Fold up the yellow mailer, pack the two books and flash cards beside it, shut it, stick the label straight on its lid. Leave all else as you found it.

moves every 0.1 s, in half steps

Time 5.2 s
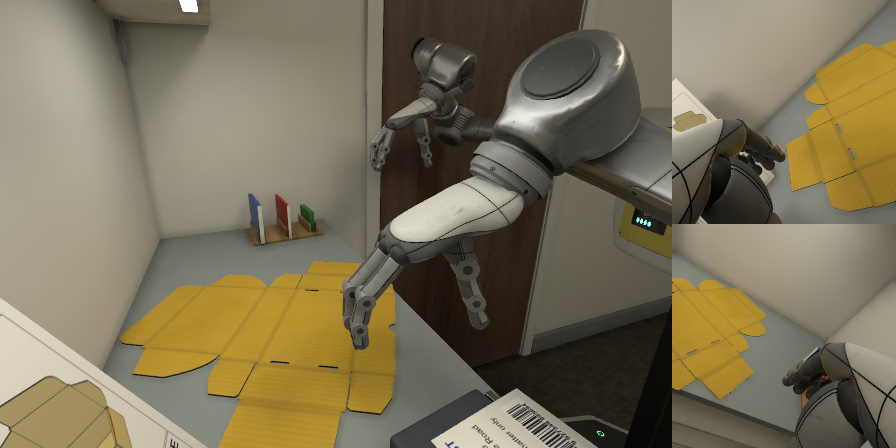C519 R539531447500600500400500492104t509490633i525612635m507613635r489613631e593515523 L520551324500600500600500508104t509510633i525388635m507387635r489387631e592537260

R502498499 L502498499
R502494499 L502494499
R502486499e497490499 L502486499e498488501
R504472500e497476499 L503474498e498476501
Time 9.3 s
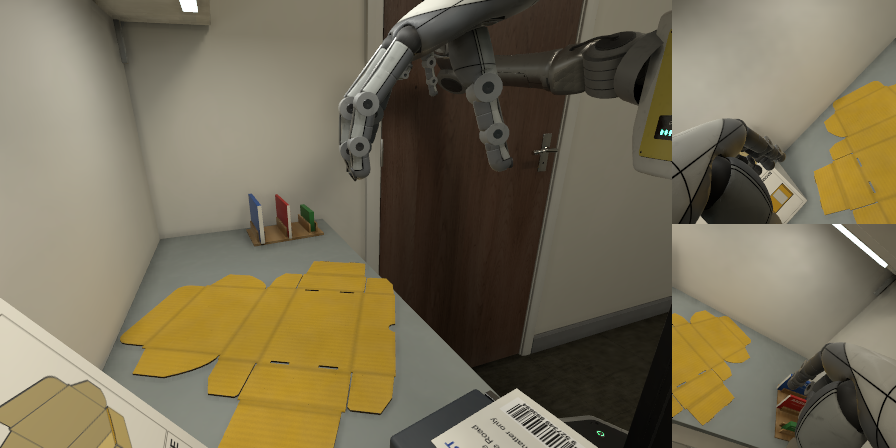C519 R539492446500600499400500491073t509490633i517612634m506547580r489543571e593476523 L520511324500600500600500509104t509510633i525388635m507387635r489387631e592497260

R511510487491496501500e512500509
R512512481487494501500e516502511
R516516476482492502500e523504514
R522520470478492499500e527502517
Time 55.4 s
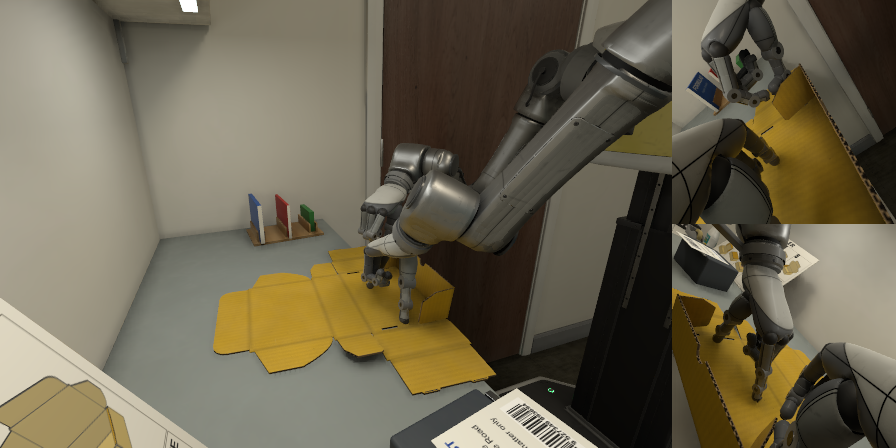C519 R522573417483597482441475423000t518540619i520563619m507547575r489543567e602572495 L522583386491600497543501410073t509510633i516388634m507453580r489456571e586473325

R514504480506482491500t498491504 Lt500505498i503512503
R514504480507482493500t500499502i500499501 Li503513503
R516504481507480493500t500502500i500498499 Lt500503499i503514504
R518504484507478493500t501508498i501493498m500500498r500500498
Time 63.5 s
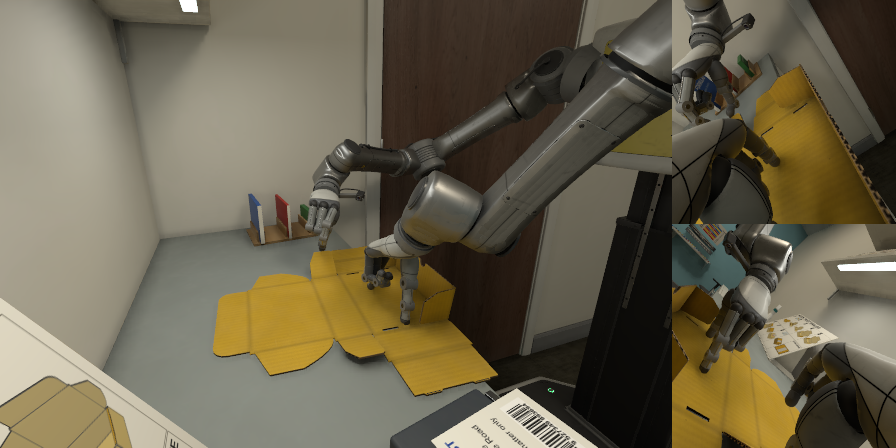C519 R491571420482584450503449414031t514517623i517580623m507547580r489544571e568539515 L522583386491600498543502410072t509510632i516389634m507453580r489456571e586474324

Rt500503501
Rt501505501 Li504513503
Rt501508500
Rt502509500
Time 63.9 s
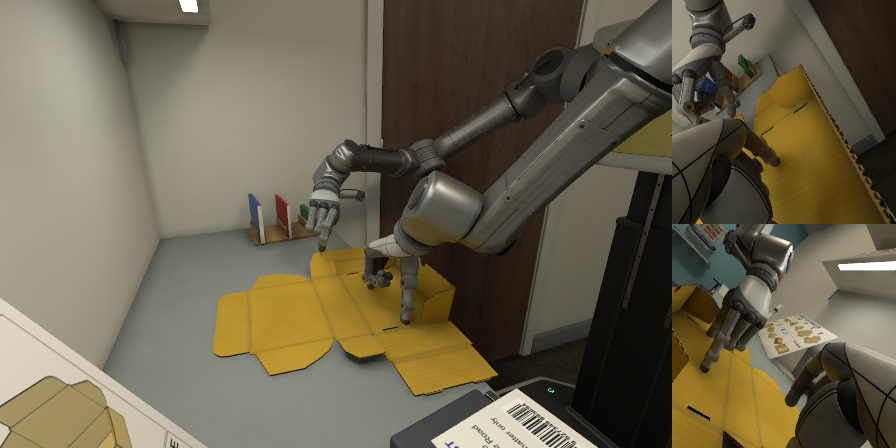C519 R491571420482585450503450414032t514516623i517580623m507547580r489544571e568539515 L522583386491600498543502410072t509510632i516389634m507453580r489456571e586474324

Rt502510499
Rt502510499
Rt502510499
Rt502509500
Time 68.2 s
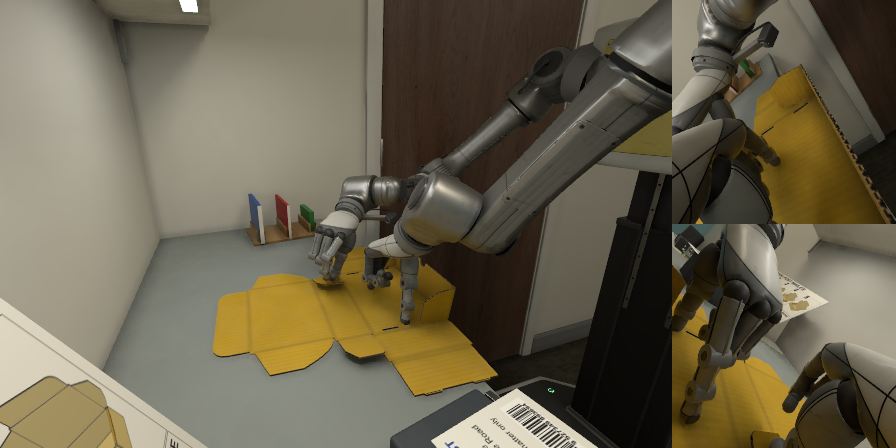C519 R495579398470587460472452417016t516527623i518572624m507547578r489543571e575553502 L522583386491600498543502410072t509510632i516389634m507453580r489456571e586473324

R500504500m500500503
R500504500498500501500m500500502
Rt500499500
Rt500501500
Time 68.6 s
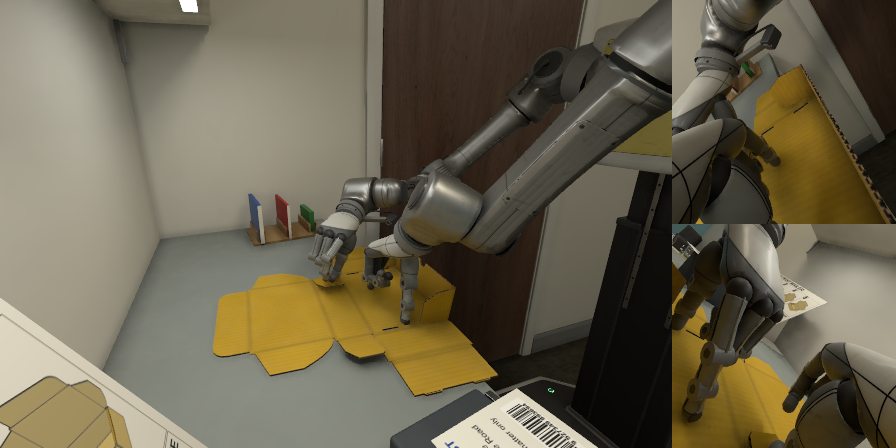C519 R495579398470586459472451417017t516526623i518572624m507547580r489543571e576554502 L522583386491600498543502410072t509510632i516389634m507453580r489456571e586473324

hold
Rt500501499
Rt500502499
hold
hold
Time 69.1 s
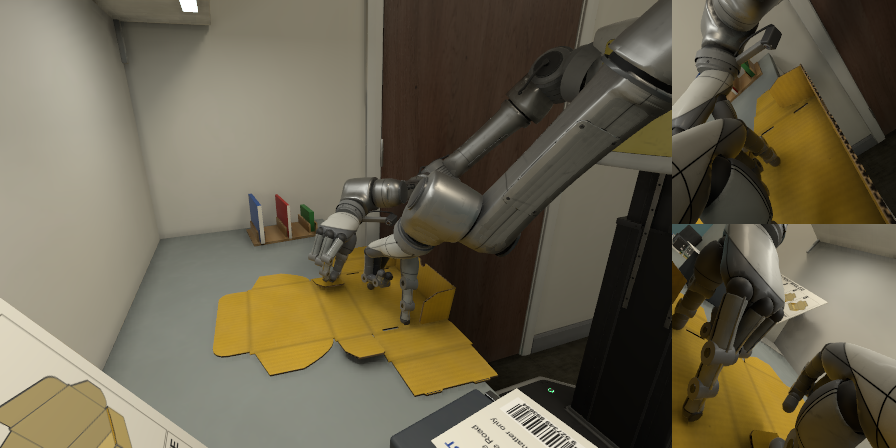C519 R495579398470586459472451417015t516528622i518572624m507547580r489543571e576554502 L522583386491600498543502410072t509510632i516389634m507453580r489456571e586473324

Rt500501500
Rt500501500
R498492501502498499500t500498500i500503500 L504514495t501492503i503518505
R495470508506494499500t499495500i499505500 L504490495
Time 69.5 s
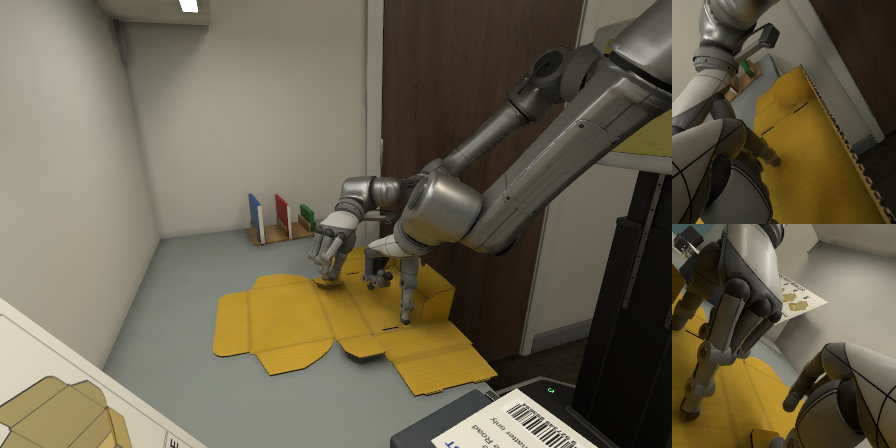C519 R494578399471587460472452417016t516528622i517574624m507547580r489543571e576553502 L522583385491600498543502410070t509508633i517390635m507453580r489456571e586473324

R494450513511490498500t500497500i500502500 L504464491t501495502i501512503
R498442513511486498500t499495500i499503500 L502446485502498503500t500501500i499502500
R504446510511486498500t500498500i500502500 L503444475507494507500i497496498
R507452503509486499500t499495500i499505500 L503454458512492512500t499504499i498500498
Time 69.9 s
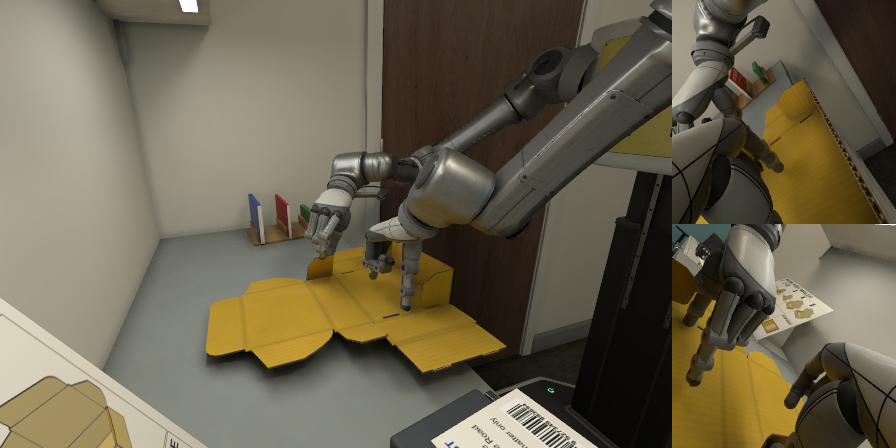C519 R494567401475590464480459411023t515523622i517578624m507547580r489543571e568543507 L522572381488599501546507411064t509506634i516399637m507453580r489456571e590468318

R515460498511484498500t500499500i500502500 L500464446516490514500i500506498
R530476496516482495500t499496500i499504500 L498472440517488516500i500508497
R544488499522480494500t500499500i500501500 L497472438517486516500t500496501i500500501
R556496499526478493500t499495502i500504502 L497476441518488517500t500482503i500510502m500500497r500500498
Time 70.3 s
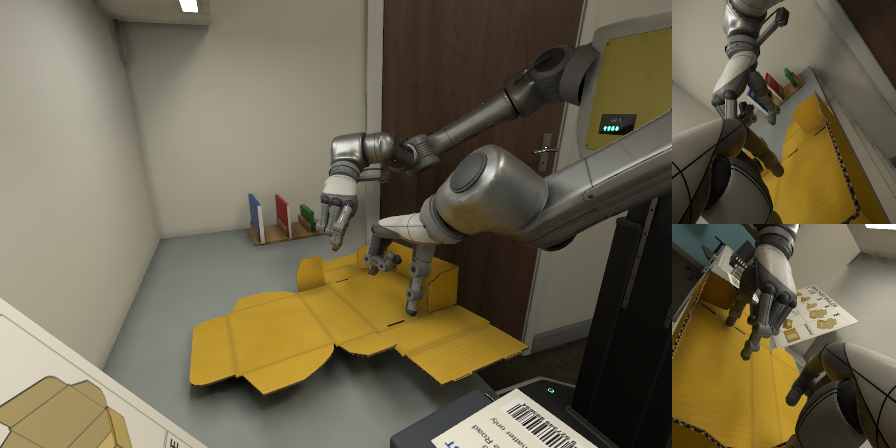C519 R501563401482595474492472404028t515520622i516582624m507547580r489543571e562535509 L520566369476596511552522417060t509505635i516404636m507453580r489456571e603477299

R563500499528476492500t500498500i500501500 L491486440517490516500t500476503i501516501r500500497
R567504499528476492500t499496503i500504503 L478510434511496510500t500468501i502528498m500500496r500500497
R561508500528478492500 L463536429506502506500t499480500i502516498m500500497r500500497
R554522500525480492500t499494505i500506505 L454554429501506502500t498484499i501512498m500500497r500500497
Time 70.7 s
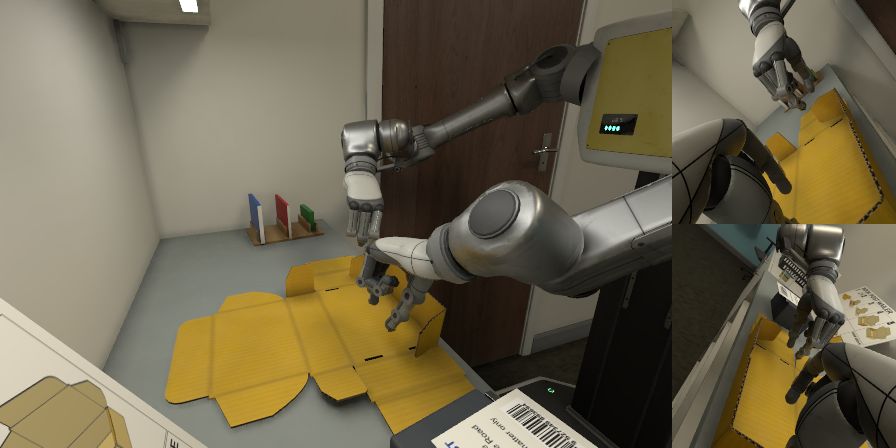C519 R514565402489599491507492401035t514515626i516586627m507547580r489543571e558528508 L514570355470594517551531420016t514474637i518431635m507453575r489456567e609484293

R544544499520484495500t500498501i500501501 L456558440498508501500t498486495i501511496m500500497r500500497
R527574498511490495500t499496504i500503504 L472548470t495532497i498474501m500500499r500500499
R512590500t498492506i500506506 L491538496t495535497i498474498m500500507r500500506
R505574501500500500500t498493506 L498534508t496526498i498482494
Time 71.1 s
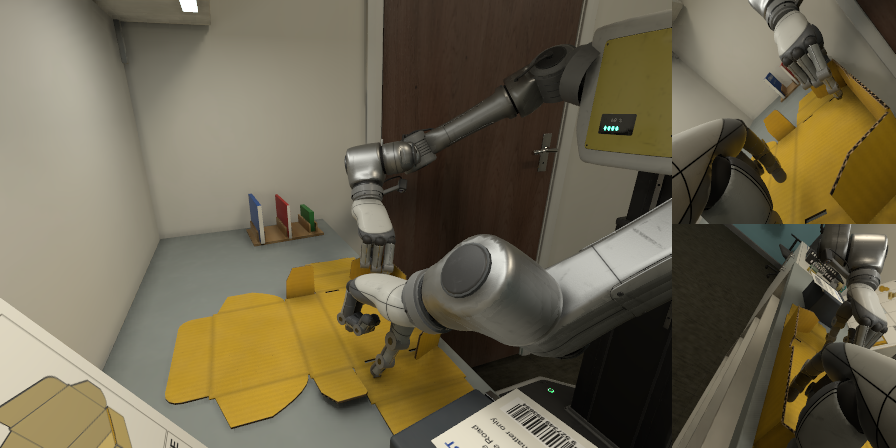C519 R519581402493600498513499401046t512508632i516593634m507547580r489543571e559532504 L508578350470594518548531418040t512489635i517412633m507453578r489457569e602487300

R504548502t498491503i500510503 L501540506t499508498i500502490
R500530500t499492501i500510501 L502540503t500503499i500508492
Rt498487500i500512500 Lt500500496i500504495
Rt497482498i500510499 L502538503t501497493i500503498
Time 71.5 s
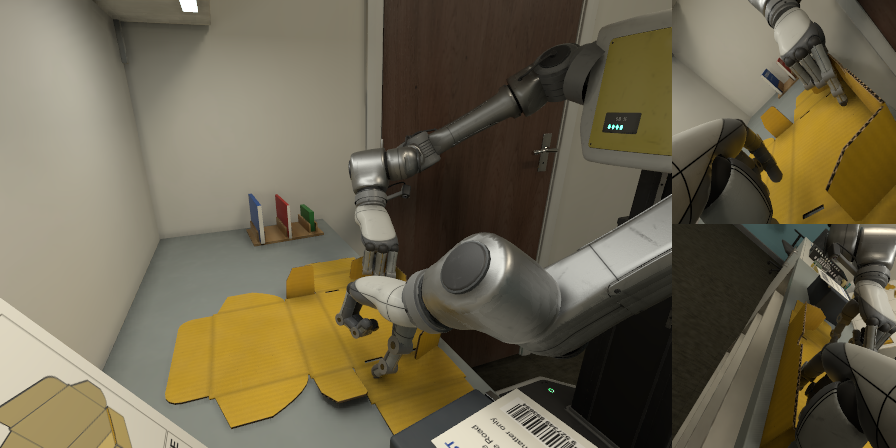C519 R519582401490600499513500401060t510500634i516605636m507547580r489543571e559533502 L509580349470594515548528417035t513487631i517419623m507453581r489456571e601488302

Rt497482497i500509498 Lt502495491
Rt499488496i501508497 Lt501494494
Lt501497497
Rt500498499i501503499 Lt500498499
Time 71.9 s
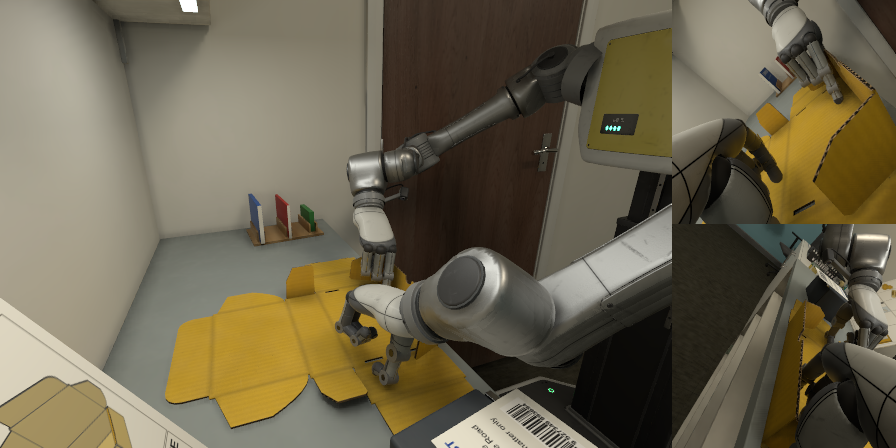C519 R519583401491600497513499401078t508485631i516612634m507547580r489543571e560534503 L508582350470594516548529418029t514481622i517420623m507453581r489456571e601490302

Rt500501500 Lt500498500
Rt501503502i501504499 Lt500492501i501509498m500500498r500500499
Rt501505502 Lt500485500i502515496m500500496r500500497
Rt501507502 Lt501486498r500500497
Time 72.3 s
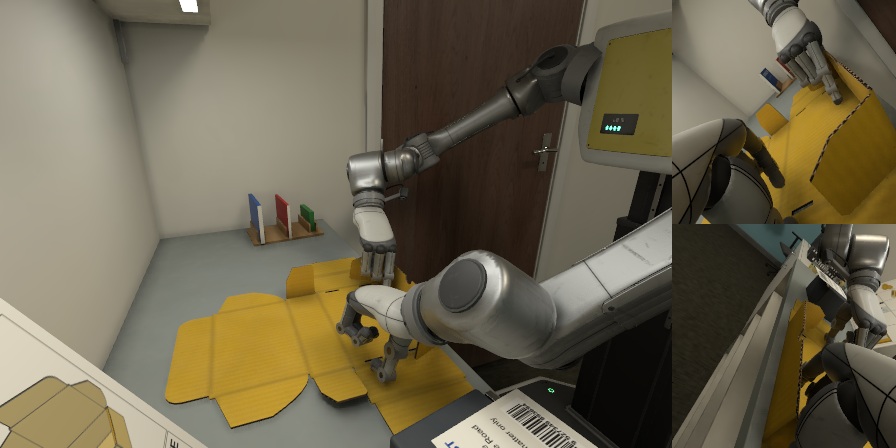C519 R519583402491600498513499401077t508487632i516614634m507547580r489543571e560534504 L509583350470594517548530418013t516471621i518431620m507453577r489456569e601491302

R500512504t501507502 Lt499505500i498491502m500500502r500500501
R502474503t501508502 Lt498512501m500500502
R501428502t501508502i501500500 Lt497514503i498489503m500500502
R502398499t500502501i500498501 Lt498513503m500500501
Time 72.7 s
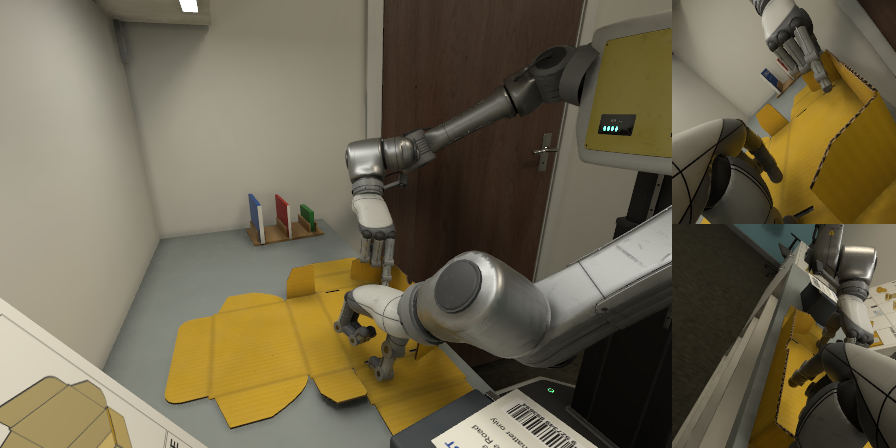C519 R518573402492600498512499401070t509495634i517615633m507547580r489543571e558531505 L508583351470594517548530418022t516475621i517420624m507453579r489456571e601491302

R500404496t499497500i499497501 Lt498512502
R482442467501494497500t499496499 Lt498511502
R461480440501490495500
R453498423500488493500t500499500
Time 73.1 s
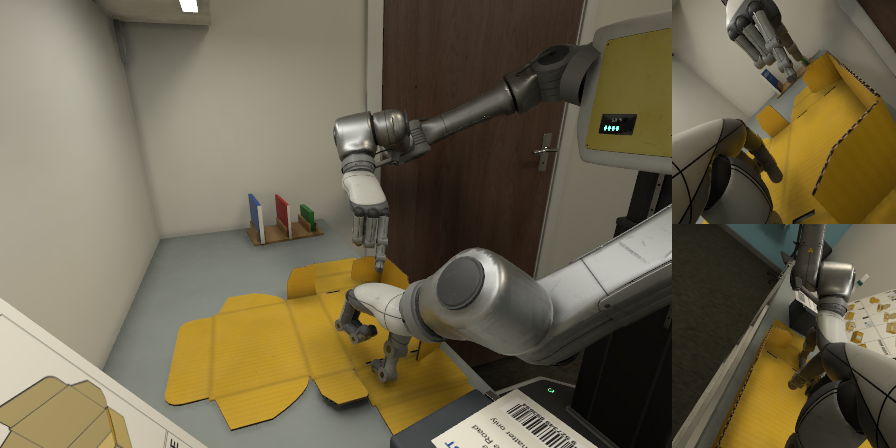C519 R513564394495600498517499402073t509490633i516612634m507547580r489543571e552524497 L508582351470594517548530418028t515480622i517420624m507453580r489456571e601491302

R454502425501488495500
R466526444501490497500 Lt499506502
R479554466500494500500 L503500498
R491576485 L503464498
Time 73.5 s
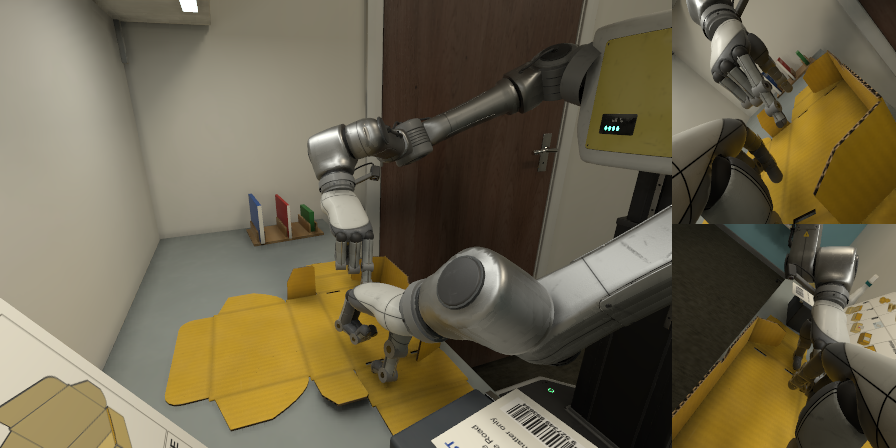C519 R507571383498600498524499403073t509490633i516612634m507547580r489543571e549523480 L508582350470594517549530418030t514483623i517420624m507453580r489456571e601490301

R498582497 L502422499t499505501
R504572502 L503394501t500497499
R507552503 L507398503t501494499
R505530504 L505436504
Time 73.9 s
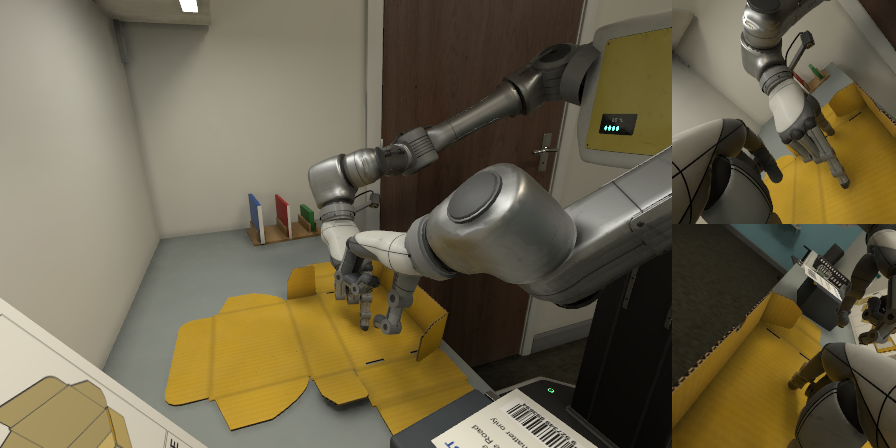C519 R506583382496600498524499403075t509488632i516612634m507547580r489543571e552528477 L509561350469594517549531418029t514481623i517420624m507453580r489456571e604476298

L499480503t501497499
R501524506501500497500
R501524506i502500500
Rt500503501 L500500500
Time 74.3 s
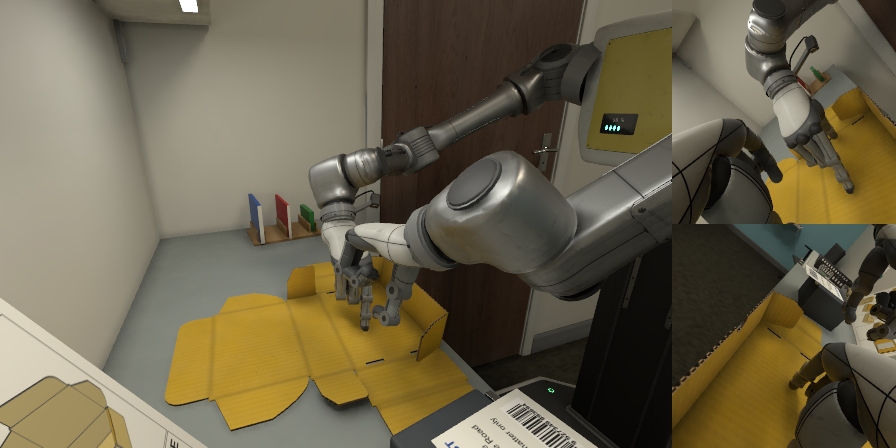C519 R506583382496600498524499403075t509488632i516613634m507547580r489543571e552528476 L508561350470594517549531418027t515479622i517420624m507453580r489456571e603474299

hold
Ri502499501
Rt501503501
L501500502
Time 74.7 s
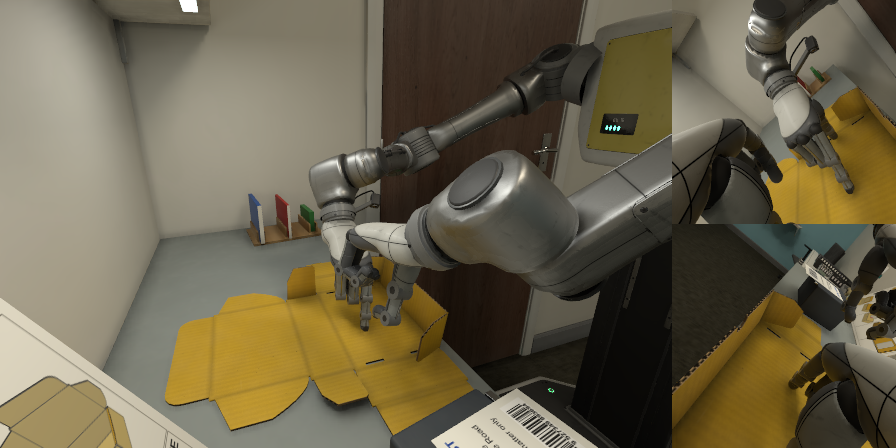C519 R506583382496600498524499403075t509489633i516613634m507547580r489543571e552528476 L509561350470594517549531418027t515479622i517420624m507453580r489456571e604474298

Rt501504501i502498501
hold
hold
R519524524t501505502 L526502508504480500500t500501500i500501499
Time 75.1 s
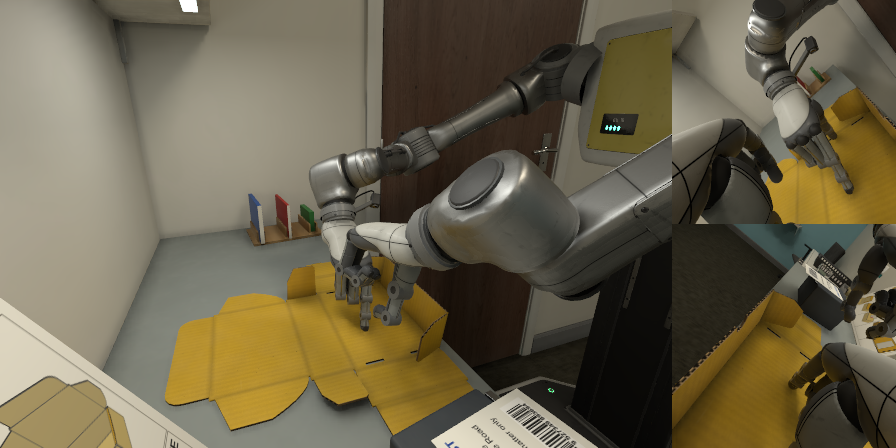C519 R506583383496600498524499403075t509488632i516613634m507547580r489543571e552528476 L509561350469594517550531419027t515479622i517420624m507453580r489456571e604474298

R535524542498498497500 L553502517508460498500t500498500i501504499m500500499
R546524552500496496500 L569496517509454499500t500500501i500501500m499500500
R547524553t501505501i503497501 L568492512507452500500e609660445
R543524556498498497500 L564494508507450500500t500497500i500503500m500500499
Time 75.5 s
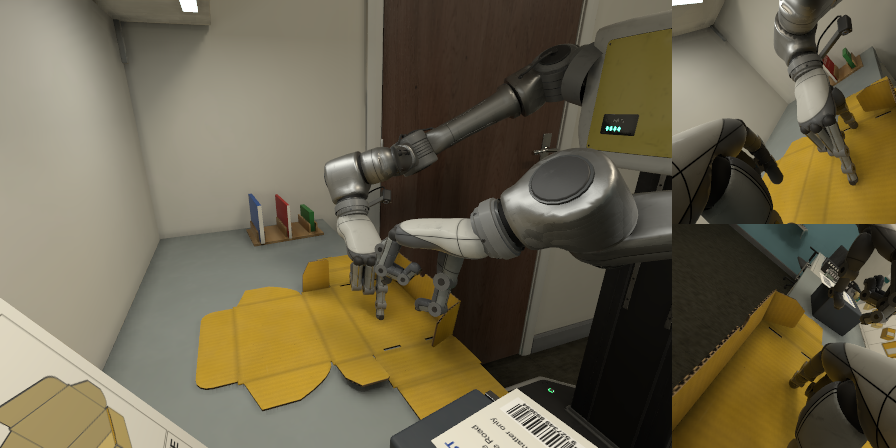C519 R514583391495600499526500403075t509490633i516615633m507547580r489543571e554531487 L523561353466593511575534443026t515479623i517421623m506453580r489456571e625499283

R538524551i503495502e518514552 L559496513508450502500t500499499i500501500m501500500
R526524535499500494500 L560498517508450502500t500498500i500501500
R510524517i502493502 L560500517508450502500t500495499i500504499m500500499r500500499
R505524509i502493502 L560500517507450500500t500500501i500501500m500500501r500500501
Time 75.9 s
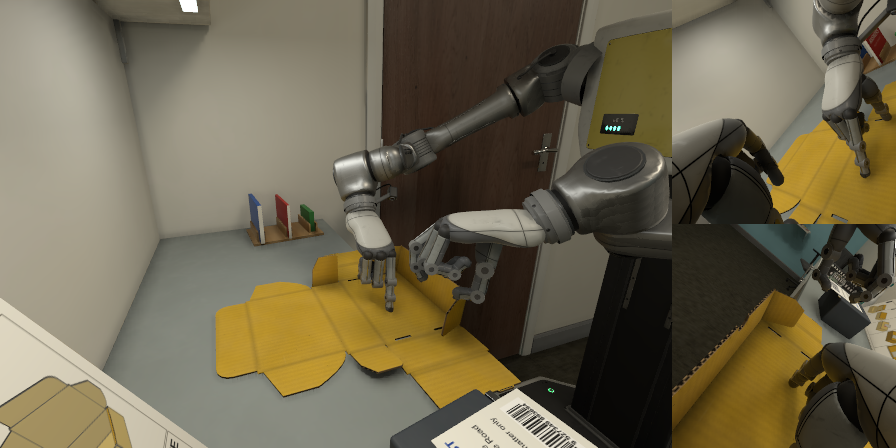C519 R518583395495600499527500404075t509489633i517615633m507547580r489543571e555531494 L536560355463593504590537476020t515475622i517425623m507453579r489456571e639522284

Ri502493502 L557500517507454500500t500497499i500503499m499500500r500501500
Ri502492503 L534500514504472500500t500501500i500498500m500500501r500500501
Rt501505501 L512500509502490499500t500499500
Ri502490503 L499500505500498500500i500498501
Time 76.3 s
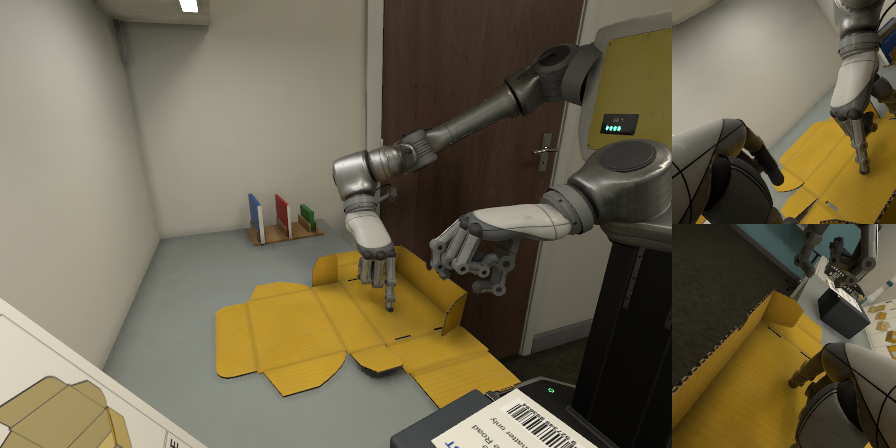C519 R518583395496600499527500404075t509489632i517614634m507547580r489543571e555531494 L542559356462593501592538493020t515475622i517424623m507453580r489456572e642532288

Ri502489503
Ri501489503
Ri501488503
Ri501486503
Ri501485504
Ri501484504 L499500505
hold
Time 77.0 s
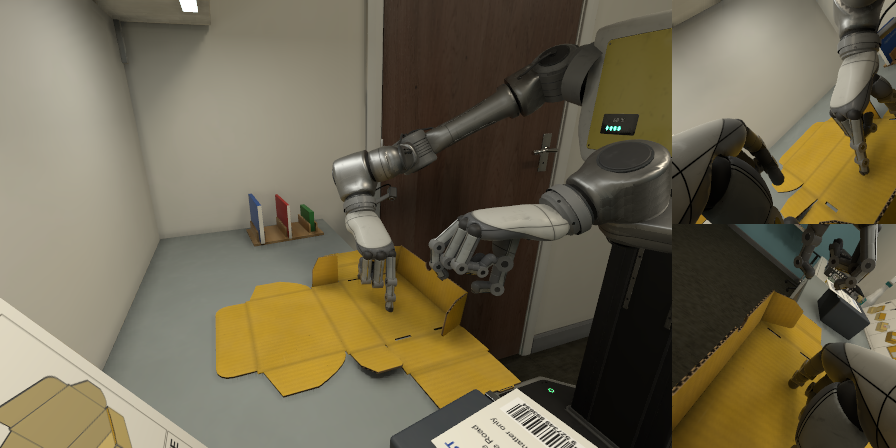C519 R518583395496600498527499404075t509488632i516613634m507547580r489543571e555531494 L542560357462593501592538493020t516475622i517423624m507453580r489456572e642532288

hold
hold
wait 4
L498526504
L496552505
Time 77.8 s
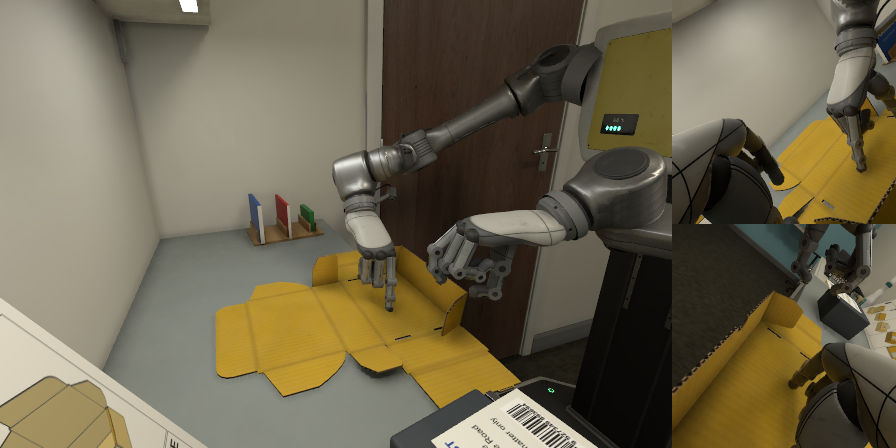C519 R518583395496600498527499404075t509488632i516613634m507547580r489543571e555531494 L542563357462593501592538493020t516475622i517423624m507453580r489456572e642533289

L496564505t500501500e510532517
L494560506499500498500t500498500i500502500e505524516
L479538520499510494500i500502499
L463516535498522489500t501493499i501506498m500500498r500500498
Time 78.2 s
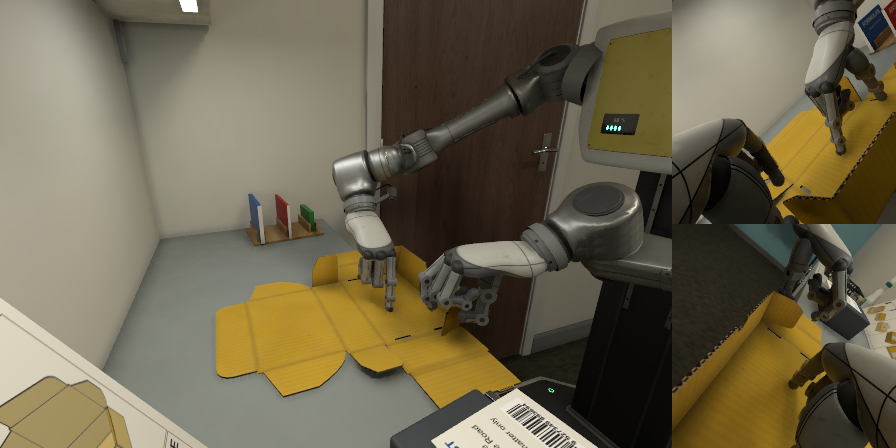C519 R518583395496600498527499404075t509488632i516613634m507547580r489543571e555531494 L538574360465594502593535488018t516473622i517425623m507453580r489456572e642538292

L461504543498528485500t500498500i500502500m500500501r500501500
L473500547498532482500t500498499i500502500m500500501r500501500
L486500546498534482500t500490498i501509498m500500499r500500498
L497498537498528485500t501487497i502512496m500500496r500500497
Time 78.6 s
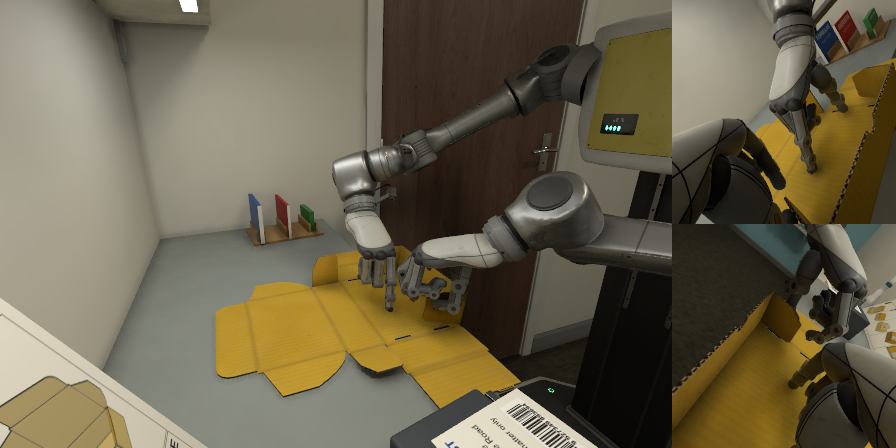C519 R518583395496600498527499404075t509488632i516613634m507547580r489543571e555531494 L534575369478597506591523466006t517466621i518433622m507453579r489457570e629528292

L499488510500506496500t500492498i501507498r500500497
L498476482501486506500t499508502i499493503m500500502r500500502
L501466478502482508500m500500502e515504491
L502456485501488506500t499506502i499495502m500500502e507490489
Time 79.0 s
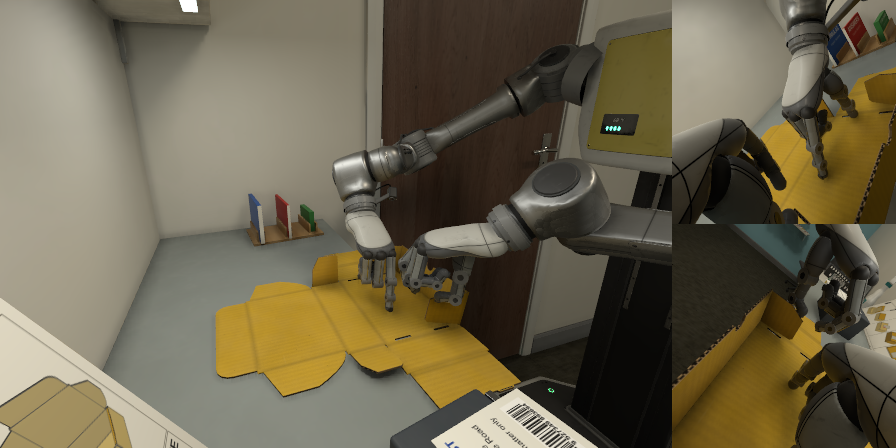C519 R518583395496600498527499404075t509488632i516613634m507547580r489543571e555531494 L534569366475597506593526472012t516469622i518429623m507453579r489457571e629526291

L504452491500492504500t499503500i499497500m500500501e503484489
L503456489500494504500e504482488
L495474484497508507500t500502500i500498500
L485494476495524508500t500502500i500498500
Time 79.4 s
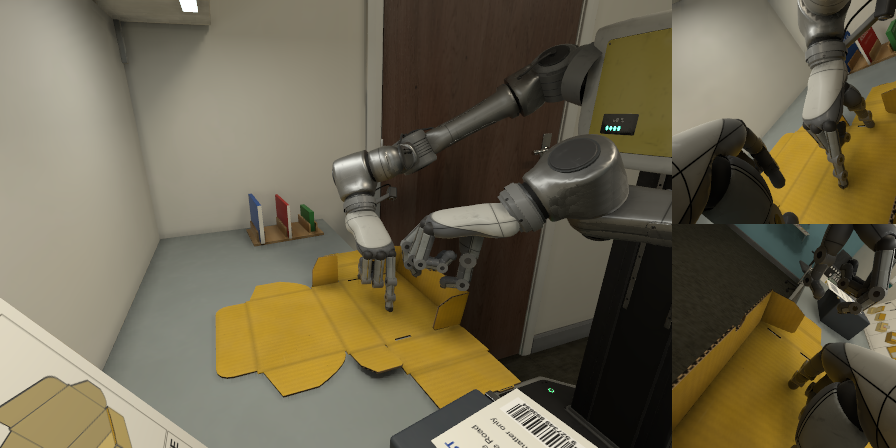C519 R518583395496600498527499404075t509488632i516613634m507547580r489543571e555531494 L533562363470595505591530470015t516471622i518427623m507453580r489457571e630522288

L481506472495534508500
L480506470496536509500t500502500i500498500
L480506470496534509500
L480508470496534509500t500502500i500498500
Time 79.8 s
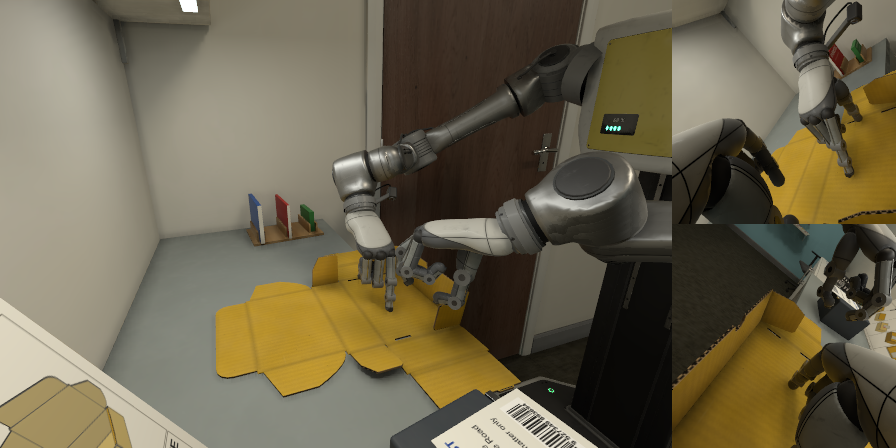C519 R518583395496600498527499404075t509488632i516612634m507547580r489543571e555531494 L529563357466594510578534448018t516473622i518425623m507453580r489457571e632514283

L479508473495534508500
L476512472495534508500t500502500
L467526466496530505500t499503500i499498500
L456542459496526500500
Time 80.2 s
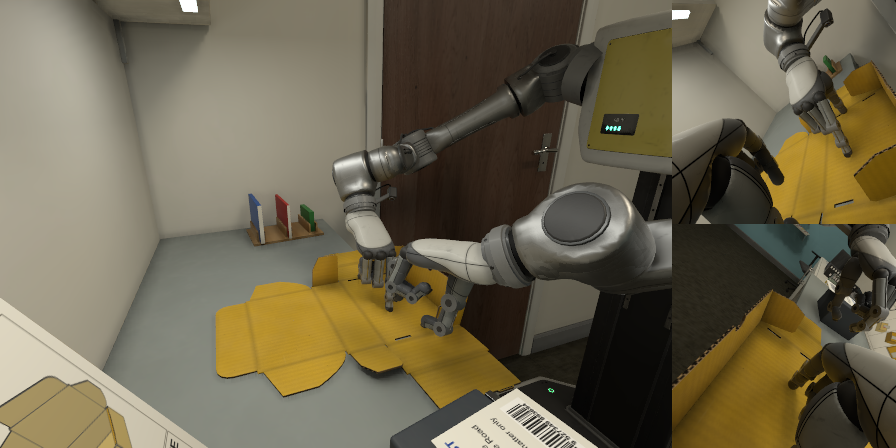C519 R518583395496600498527499404075t509488632i516612634m507547580r489543571e555531494 L523568350465592515562535430022t515476622i517423623m507453580r489457571e627500282

L446558458493522497500t499504500i499496500
L445564461492518495500
L464558480493512497500
L486546499
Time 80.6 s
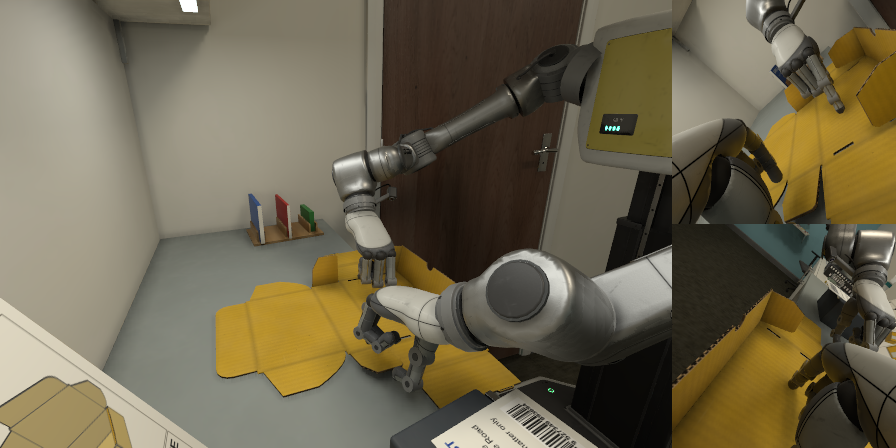C519 R518583395496600498527499404075t509488632i516612634m507547580r489543571e555531494 L514581343469594515554531421026t515479622i517420623m507453580r489457571e610490293

L500528507
L501510506
hold
hold
hold
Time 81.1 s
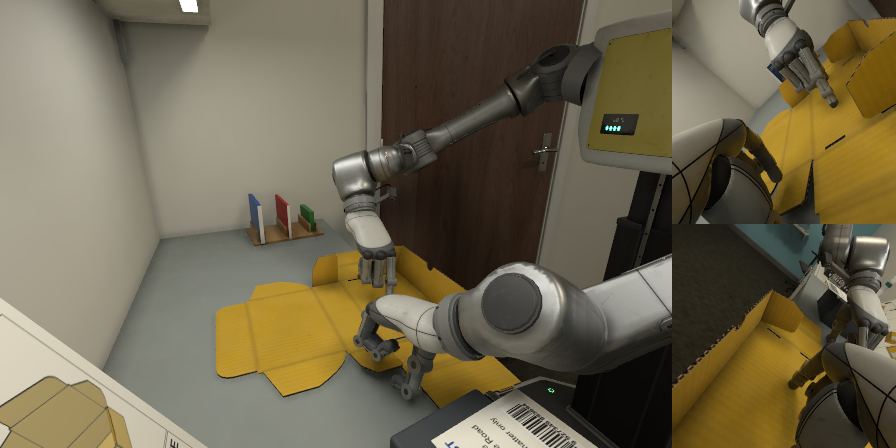C519 R518583395496600498527499404075t509488632i516612634m507547580r489543571e555531494 L514583344469594515554531421026t515479622i517420623m507453580r489457571e609493294

hold
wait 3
L494502513t500500501
L490502522
L494498520503500501500
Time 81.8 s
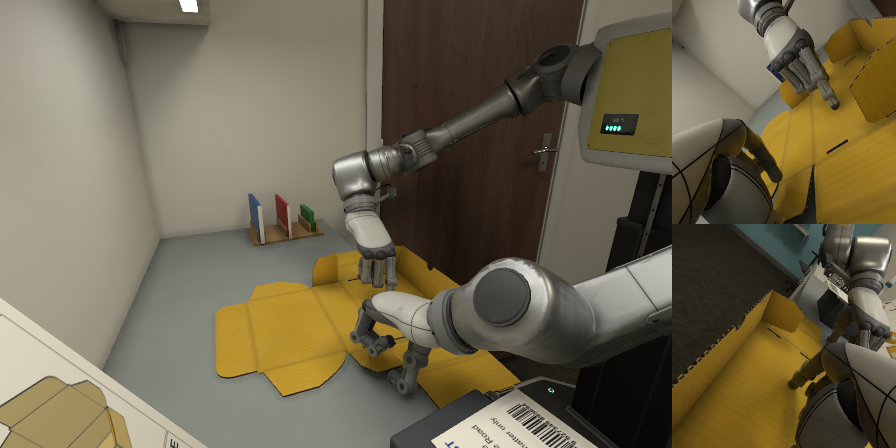C519 R518583395496600498527499404075t509488632i516612634m507547580r489543571e555531494 L513583346469594515554530422027t515479622i517420623m507453580r489457571e608493295

L497494511504500502500t500499500
L500492507
Ri502485503 L499488505504502502500
L497484507506502506500
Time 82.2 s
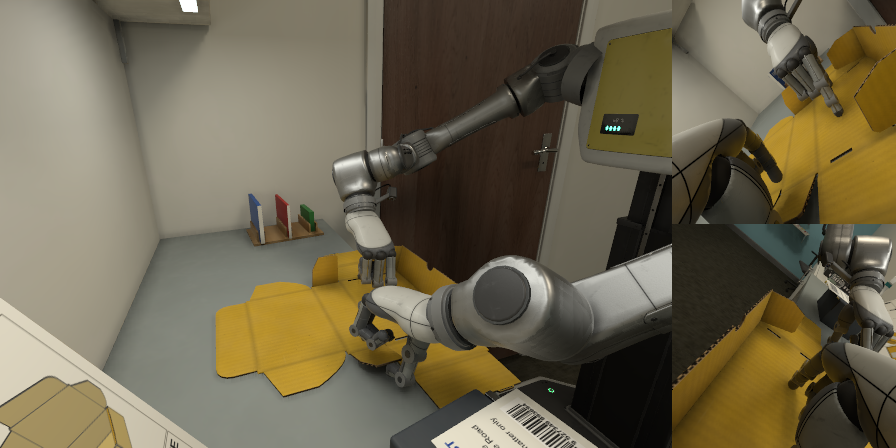C519 R518583395496600498527499404075t509488632i516612634m507547580r489543571e555531494 L513581348467593518553534422026t515479622i517420623m507453580r489457571e608493295

L497482507509502506500
Ri502486504 L500482507510502508500
L499482510510502508500
L496478516509502506500
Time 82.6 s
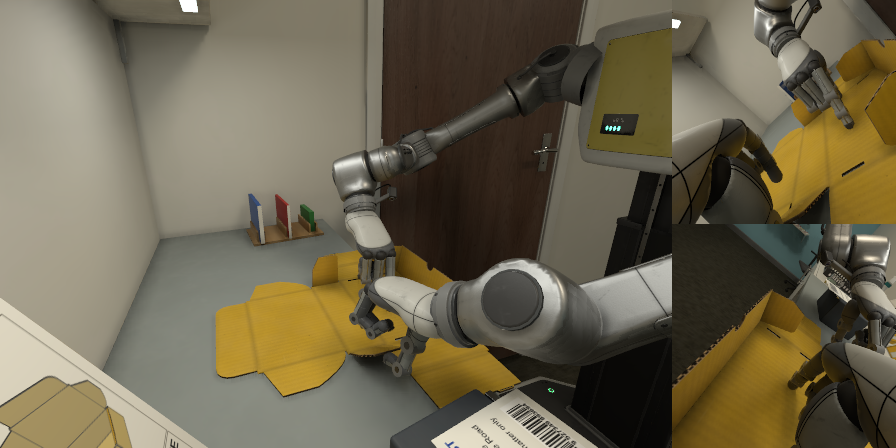C519 R518583395496600498526499404075t509488632i517612634m507547580r489543571e555531494 L512577349462589525550542424026t515479622i517420623m507453580r489457571e611496293

L493472523508502505500
L495480519
hold
hold
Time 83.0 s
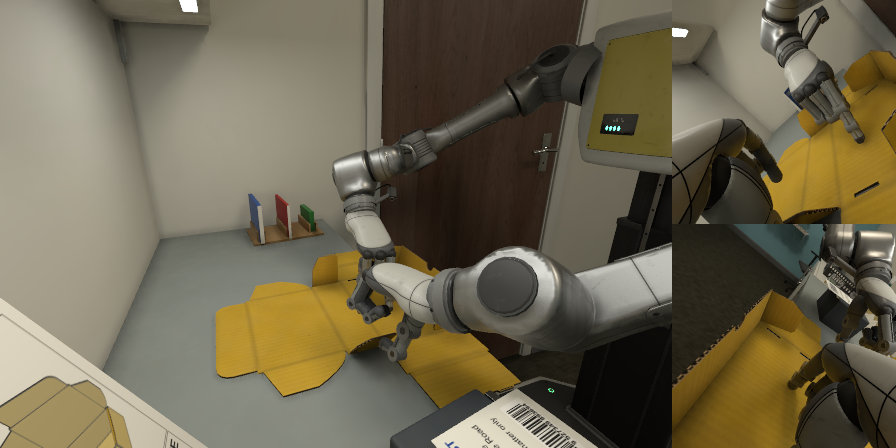C519 R518583395496600498526499404075t509488632i517612634m507547580r489543571e555531494 L511574352461588527548545425026t515479622i517420623m507453580r489457571e611496292

Ri501486503 Lt500500499
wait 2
Lt500499500
hold
Lt500500501i500501500
L493496519492494495500t500498500i500502500
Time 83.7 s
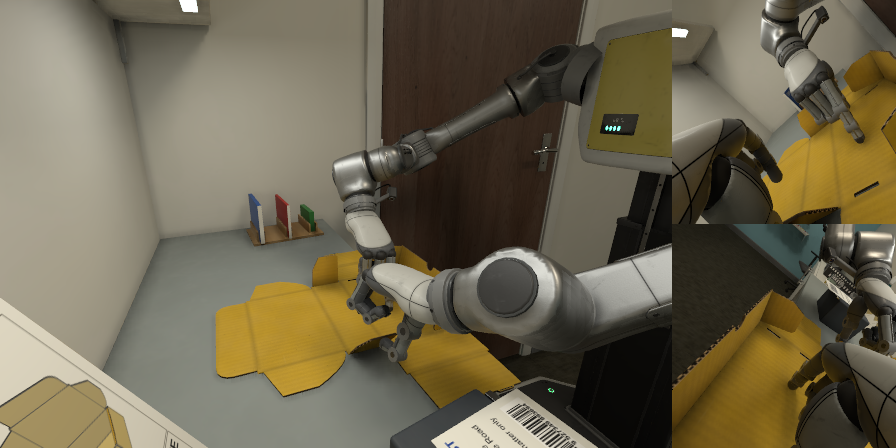C519 R518583395496600498527499404075t509488632i516612634m507547580r489543571e555531494 L511574352461588527548545425027t515480622i517420623m507453580r489457571e611496293

L485494540485488488500t500494499i501506498m500500498r500500498
L481494554490482492500t501487497i502512496m500500497r500500497
L481496554500476500500t501482496i503516495m500500496r500500497
L484502543507470503500t500488497i501510497m500500497r500500497
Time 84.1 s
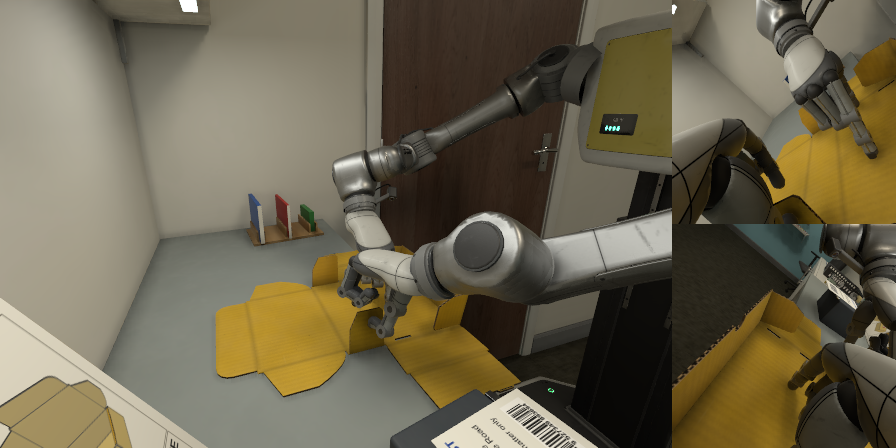C519 R518583395496600498527499404074t509489632i516612634m507547580r489543571e555531494 L508573361463591518560538429010t517469620i519432620m507453577r489457568e611504294

L482508537509468506500t499497500i500501501m500500497r500500497
L485524533508472509500t498507504i498492505m500500502r500500504
L489540528510476513500t498509504
L494534518506484510500t498508503m500500505
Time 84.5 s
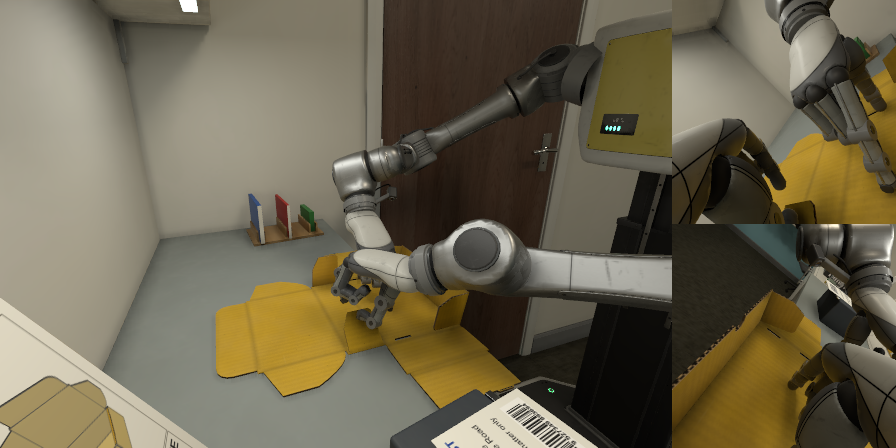C519 R518583395496600498527499404074t509488632i516612634m507547580r489543571e555531494 L504577368455588516570546445012t516470622i518429623m507453577r489457570e619533303

L499518505
L502502496491506501500
L506496487478516499500
L507492481471520499500t500501500
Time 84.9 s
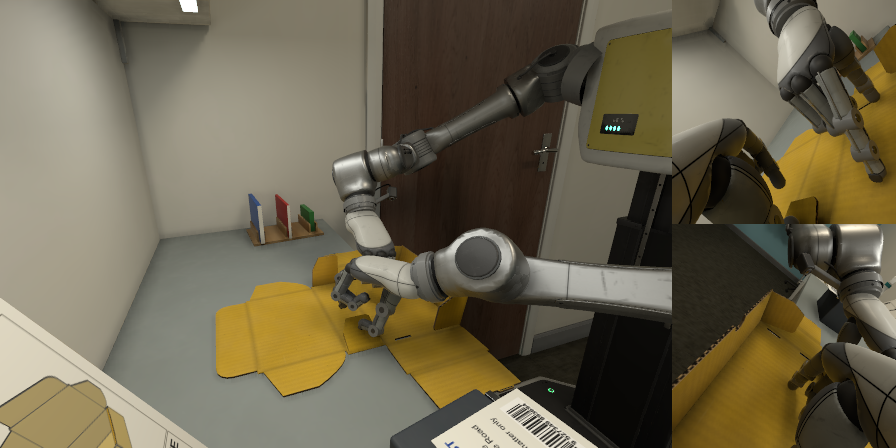C519 R518583395496600498527499404074t509488632i516611634m507547580r489543571e555531494 L505579367454588512567543440017t516474623i518428624m507453580r489457571e619532303

L509494480470522497500t500499500
L509492480469524495500
L509492480469522495500t500498499
L509492480471522494500t500498499
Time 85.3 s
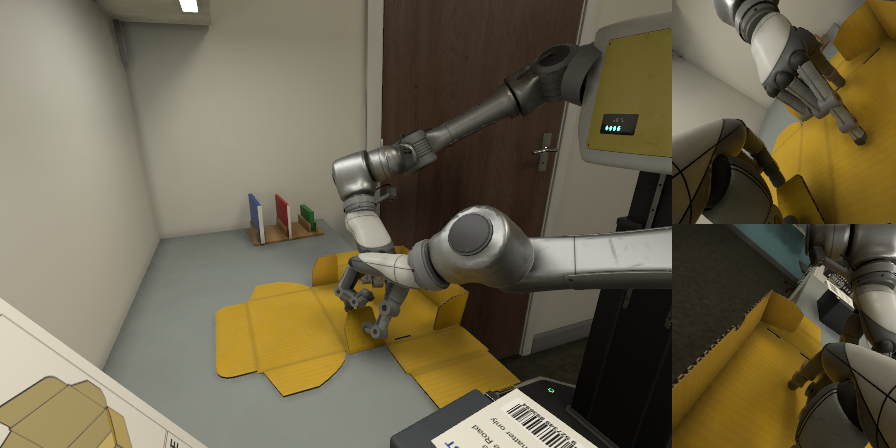C519 R518583395496600498527499404074t509488632i516611634m507547580r489543571e555531494 L507577362456590499557527422017t516473623i517426624m507453580r489457571e612513297

L511494479471522494500t500497499i500501499
L510492475479516496500i500502499
L512492469t501493498i501506498m500500499r500500499
L509494476t501489497i502511496m500500497r500500497
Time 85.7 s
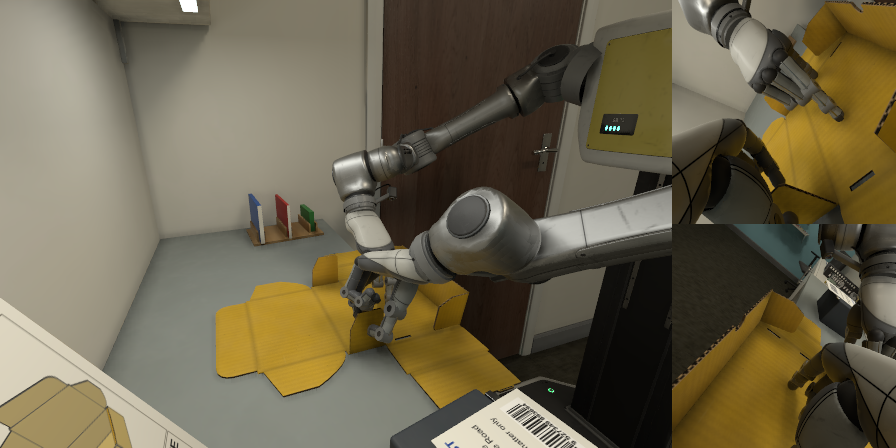C519 R518583395496600498527499404074t509488632i516611634m507547580r489543571e555531494 L509576356457590490548513413011t516469622i518429623m507453580r489457571e609498295

Lt501485496i502514495m500500496r500500497
Lt499503501i499497502m500499502r500500501
Lm500500502
Lt498509503m500500502
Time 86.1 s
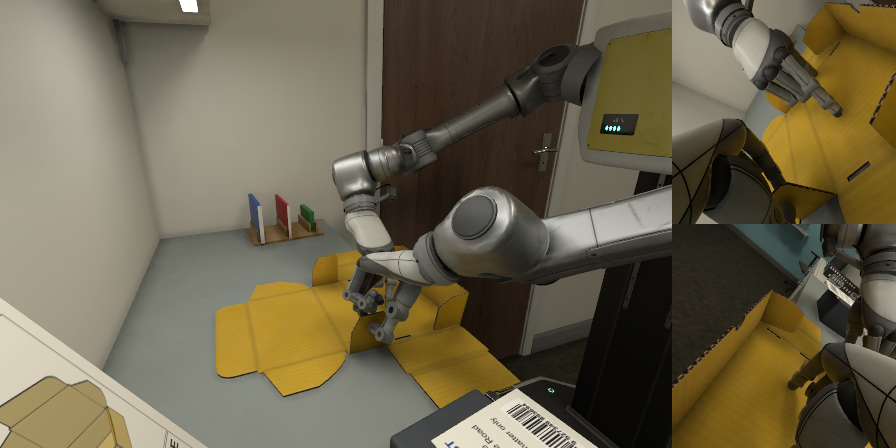C519 R518583395496600498527499404074t509488632i516611634m507547580r489543571e555531494 L509576355458590491548514413006t517465621i518433623m507453579r489457570e609497295

Lm499500501r500500501
hold
Lm500500501
hold
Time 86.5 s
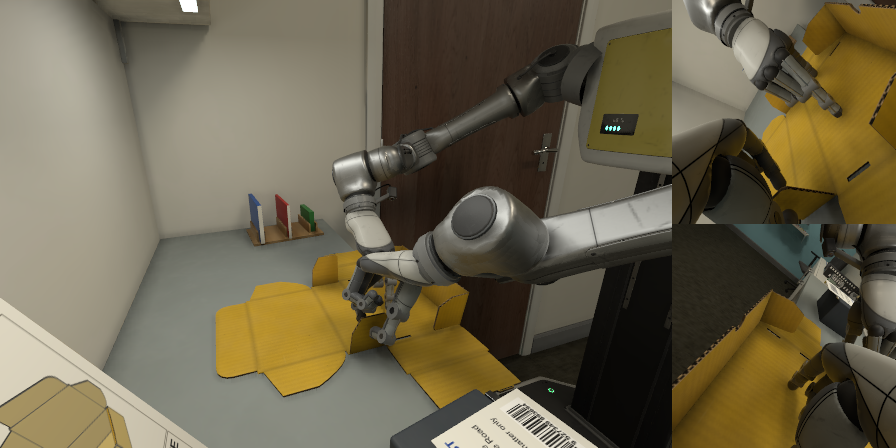C519 R518583395496600498527499404074t509488632i516611634m507547580r489543571e555531494 L509576355458590491548513413010t517468622i518430623m507453580r489457571e609497295

Lt500497500i500502500
L500500500t501495500i501504501
R504518510 Lt501494500i501505500
R504496510 Lt501494500i501505500
R509478506500502500500t501509503i500488503 Lt501494500i500505500
